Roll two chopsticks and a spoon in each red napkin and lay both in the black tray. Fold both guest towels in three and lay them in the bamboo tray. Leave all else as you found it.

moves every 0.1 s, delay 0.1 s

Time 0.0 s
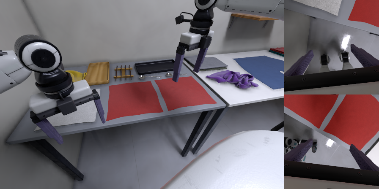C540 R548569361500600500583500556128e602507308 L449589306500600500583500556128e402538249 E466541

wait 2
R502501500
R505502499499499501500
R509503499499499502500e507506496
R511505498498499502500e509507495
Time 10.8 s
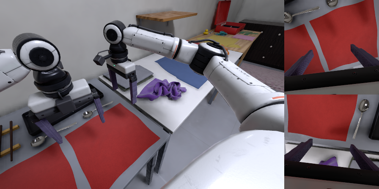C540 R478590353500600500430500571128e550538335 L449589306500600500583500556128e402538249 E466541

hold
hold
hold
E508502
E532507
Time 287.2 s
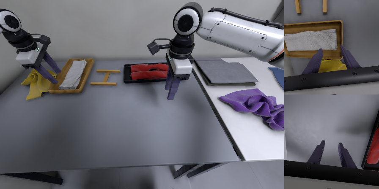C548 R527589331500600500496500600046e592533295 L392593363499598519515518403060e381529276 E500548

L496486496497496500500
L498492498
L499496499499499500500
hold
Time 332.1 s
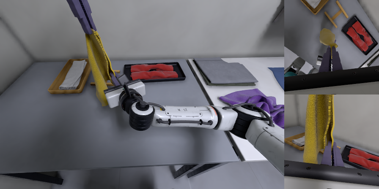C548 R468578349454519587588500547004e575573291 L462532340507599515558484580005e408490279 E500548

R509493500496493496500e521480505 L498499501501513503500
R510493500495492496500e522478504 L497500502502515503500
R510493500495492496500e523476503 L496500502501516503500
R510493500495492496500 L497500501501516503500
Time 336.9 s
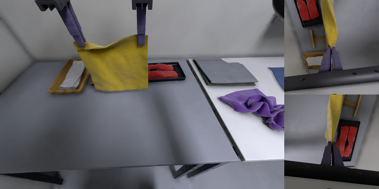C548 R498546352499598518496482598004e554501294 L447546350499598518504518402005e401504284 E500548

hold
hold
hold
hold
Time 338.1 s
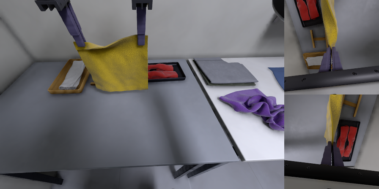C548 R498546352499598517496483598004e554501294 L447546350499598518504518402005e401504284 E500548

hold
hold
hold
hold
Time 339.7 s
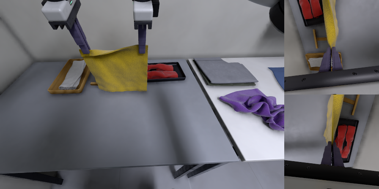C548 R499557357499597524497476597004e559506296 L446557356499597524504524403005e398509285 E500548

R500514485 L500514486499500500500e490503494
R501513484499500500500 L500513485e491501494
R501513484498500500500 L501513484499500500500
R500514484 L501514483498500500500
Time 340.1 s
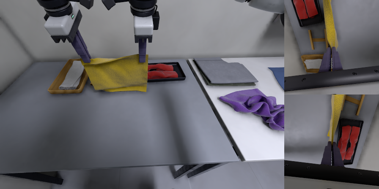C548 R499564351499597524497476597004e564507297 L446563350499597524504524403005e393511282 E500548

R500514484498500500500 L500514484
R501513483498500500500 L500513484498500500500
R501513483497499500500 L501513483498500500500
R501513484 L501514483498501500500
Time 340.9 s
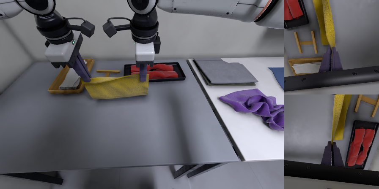C548 R500577335499598518496482598004e571511297 L446576335499598518503518402005e386517278 E500548

R501513484497500500500 L500514484497500500500
R501513484497500500500 L500514484497500500500
R501514484497500500500 L501514484497500500500e495502496
R501514483497500499500 L501514483497500500500
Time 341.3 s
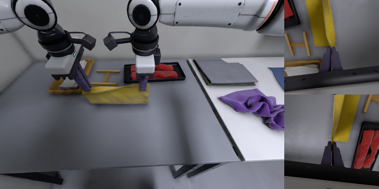C548 R500582328499599514497486599004e573513298 L446583327499599514503514401005e384519277 E500548

R501514483497500499500 L501514483497500500500
R500514484497500500500 L500514484497500499500
R500514484497500500500 L500514484497500499500
R501514484496500500500 L501514484496500500500
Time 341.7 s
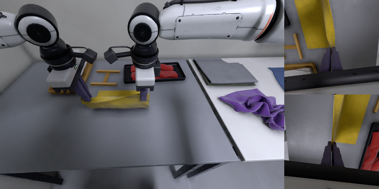C548 R500588322500599510497490599004e574515298 L447588321500599511504511401005e382521275 E500548

R501514484496500500500 L501515484496500500500
R500514484496500500500e500505501 L501515484497500500500
R500514484497500500500e499504501 L500514484497500500500
R501514485497500500500e501505501 L500514485496500500500
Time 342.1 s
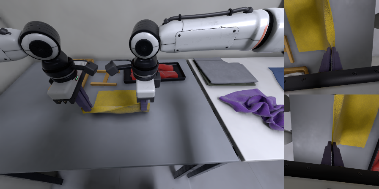C548 R501595314500600505497495600004e574518299 L447595313500600506504506400005e381524274 E500548

R501514486497499500500 L501513486496500500500
R501511488497500500500 L501512488497500500500
R500507491497500500500 L500508491
R500505495 L500504495499500500500
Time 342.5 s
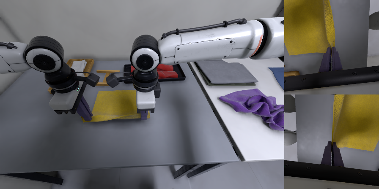C548 R501600308500600501497499600004e575521299 L447601307500600501504501400005e380526274 E500548

L500502498
R500501499 L500501499
hold
hold
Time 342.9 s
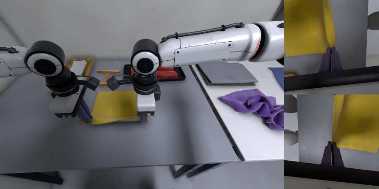C548 R501601307500600500496500600004e575521299 L447602306500600500504500400005e380526274 E500548

R500500499 L500500499
R500500497 L500500497
R500500495 L500501495
R501501493 L500501493
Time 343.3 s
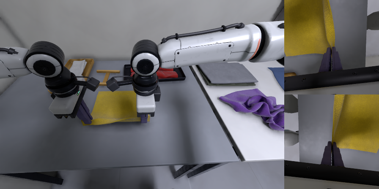C548 R501601306500600500496500600004e575521299 L447602305500600500504500400005e380526274 E500548

R501501492 L500501492
R500501492 L500501492
R500501495 L500501494499500500500
R500501498499500500500 L500501497498500500500
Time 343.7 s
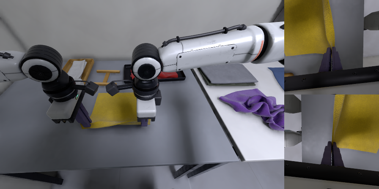C548 R501602303500600500496500600004e575521299 L447602302500600500504500400005e379527273 E500548

R500500502497500500500 L500500502496500500500e504497504
R500499505495500500500 L500500505495500499500e504497504
R500500508494500500500 L500500508493500500500
R499500510494500499500 L500499509492500500500
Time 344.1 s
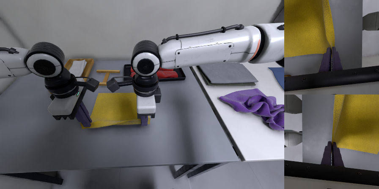C548 R501602304500600494496506600004e575522299 L447602303500600494504494400005e380526274 E500548

R499500511494500499500 L500499510492500500500
R500500511493500500500 L499500510492500500500
R500500511493500500500 L499501511491500500500
R500500511494500500500 L500501511491500500500
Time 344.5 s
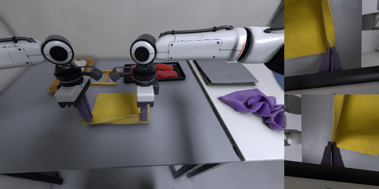C548 R501602309500599484496516599004e573525300 L447602308500598481504481402005e384526279 E500548

R499501511494500500500 L500501510492500499500
R499502511493500500500e489504502 L500502509492500499500
R499503511494500499500 L499503510491500500500
R500503511494500499500 L499503510491500500500
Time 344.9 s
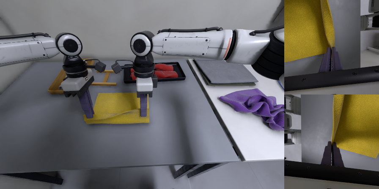C548 R501602314501597474496526596004e569528301 L447602312501595467504467406005e389528284 E500548

R500504510493500500500 L500504509492500500500
R500504510493500500500 L500504509492500500500
R500505510494500500500 L499505509491500500507
R500506509494500500500 L499506509492500500500
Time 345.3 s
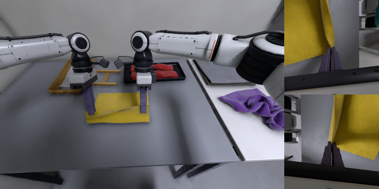C548 R501604318501593464496536593004e563532302 L447604316502589455504455411005e397531290 E500548

R500507509494500499500 L500507508492501500500
R499507508494500499500 L500506507492501500500
R499508508495500500500 L499507507493500500500
R500508507495500500500 L500508506494500500500
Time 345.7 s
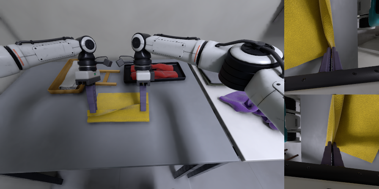C548 R500607323501589454497546589004e553538302 L447607320502582443503443418004e408537296 E500548

R500507506496500499500 L500508505494500500500
R500507504497500499500 L500507504495500500500
R500505503498500500500 L500505502497500500500
R500503501 L500503501
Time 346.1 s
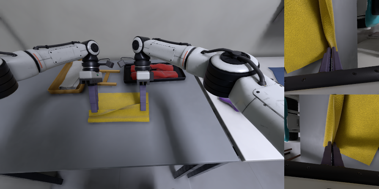C548 R500610325502586449497551586004e546541301 L447610322502577437503436423004e415541298 E500548

R500501500499500500500
L500500500499500500500
hold
R500500500
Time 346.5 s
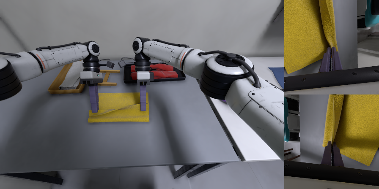C548 R500610325502586448497552586004e545542301 L447611322502577436503436423004e415541298 E500548

hold
R500500500500500500540 L500500500500500500540
R500500500500500500540 L500499501501500500540
R500499501501500500540 L500499501501500500540e499495500
R500497501502500500540 L500498501502500500536
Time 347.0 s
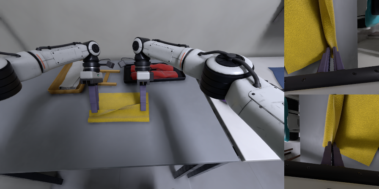C548 R500610325502586449497551586005e545541301 L447610322502577437503437423032e415540298 E500548

R500496502503500500540 L500497502503500500500
R500496502503500500500 L500496503504500500500
R500497502504500500500 L500496503505500500500
R500497503505500500500 L499496504507500500500
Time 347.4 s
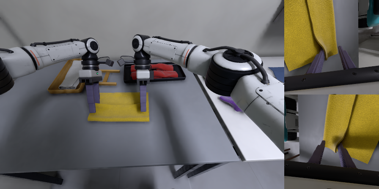C548 R500608325502588453497547588045e548540301 L447608323502580440503440420046e413538298 E500548

R500497505506500501500 L499497504508500500500
R499498505507500501500e514488501 L500498505510500500500
R500499506509500500500 L500499507513500501500
R500500507510500500500 L500500508515499501500
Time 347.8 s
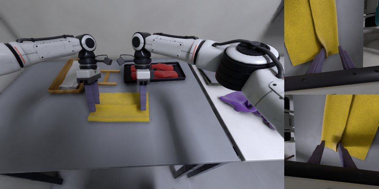C548 R500608327501593462496538592045e553536302 L446608325501588452503452412046e407535295 E500548

R500501508511500501500 L500502508515500500500
R500501509511500501500 L500502509515500500500
R499502509511500501500 L500502510514500500500
R499502510511500500500 L500502511514500500500
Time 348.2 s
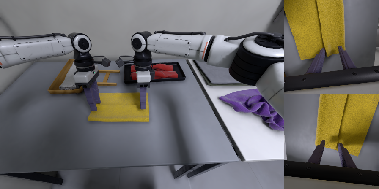C548 R500609332501598480496520598045e561532302 L446609330501597477503477403046e397530290 E500548

R499503511510500500500 L500502512513500500500e490494493
R499503512509500501500 L500502513511500501500e494493495
R498502513508500501500 L501502514510500501500
R498501513506501500500 L502502514508500500500
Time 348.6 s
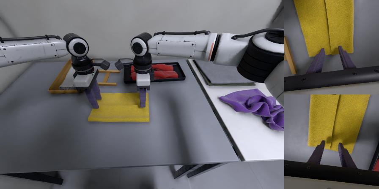C548 R500610336500600493496507600045e563530302 L447610335500600493503493400046e394529288 E500548

R497501514504500500500 L502502514505500500500
R496501514503500500500 L503501514503500500500
R494501513502500500500 L506501515
R493501513 L508501514
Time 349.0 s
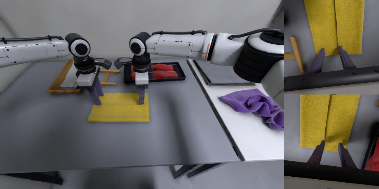C548 R498610342500600499497501600045e561530302 L448610341500600500503500400046e395529288 E500548

R493501512 L509501513
R493501510 L509500511
R494501508 L508500509501500500500
R496501506 L505501507
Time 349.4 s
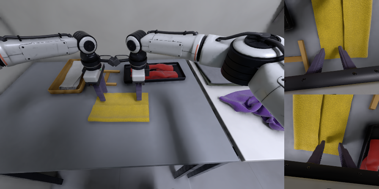C548 R495611347500600499496501600045e553533302 L452610347500600500503500400046e402530292 E500548

R497500504 L503501504
L502500502
hold
L500500500
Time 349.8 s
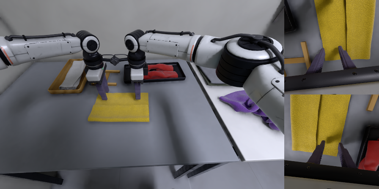C548 R494611348500600499496501600045e552533302 L453611348500600500503500400046e403530293 E500548

hold
R500500501
R500501501 L500501500
R500503501 L500503501
R501505501 L500505501
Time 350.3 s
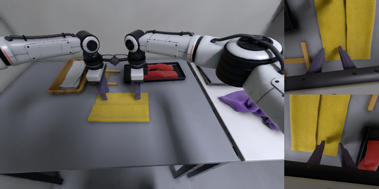C548 R494611349500600499496501600045e552533302 L453611348500600500503500400046e403530293 E500548

R501507501 L500507501
R500508501 L501508501
R500508501 L501508501
R500507501 L500506500
